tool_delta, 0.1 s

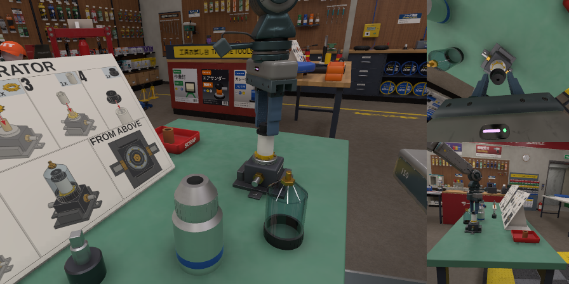R 98 155 459, 0 100 0, -25 0 97, 42. Camera 1085, -1 38 93, 100 3 0

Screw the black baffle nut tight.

R500500499500500451500
